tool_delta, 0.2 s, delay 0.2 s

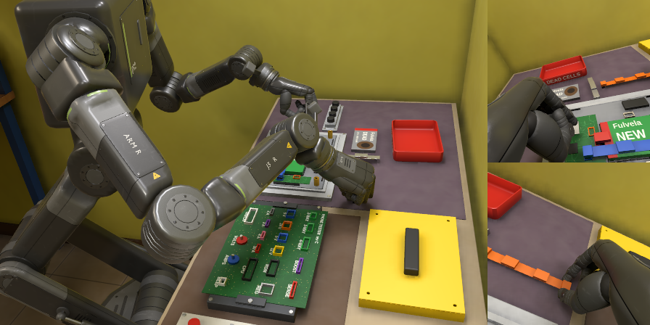R 176 629 846, 11 95 28, 95 -3 -30, 1, tips 14 34 124, 16 57 125, 6 43 68, -9 40 60, -20 38 54. L 100 582 1093, 21 88 -42, -97 25 4, 0, tips 21 -44 80, 17 -48 124, 6 -44 74, -10 -40 66, -22 -39 59. Base. Camera 636, -5 53 85, 100 10 0

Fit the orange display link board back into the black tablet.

R504500489501502500499t505522492i503479491m500500500r500500500l500500500 L500500500t500499499i500500500m500500500r500500500l500500500 B500500500
